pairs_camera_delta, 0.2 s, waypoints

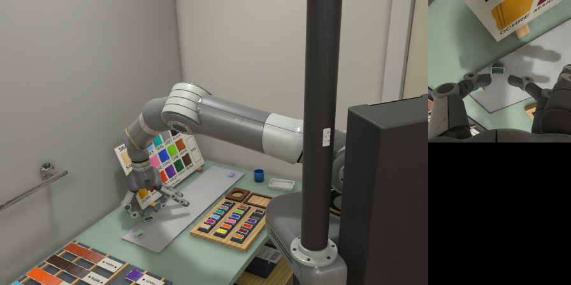R -221 238 1451, 8 91 41, 91 -23 35, 31, tips 0 -28 158, 30 125 157, 0 26 161, -30 124 157. Base. Camera 843, -6 -91 -41

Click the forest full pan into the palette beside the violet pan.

position x=-3 y=+5 z=+4 rotation rx=+0.1 ry=+0.1 rz=+0.9 grip=+1 thumb thumb_x=+0 thumb_y=+0 thumb_z=+1 index index_x=+0 index_y=-1 index_z=+1 middle middle_x=+0 middle_y=+0 middle_z=+0 ring ring_x=+0 ring_y=+0 ring_z=+0
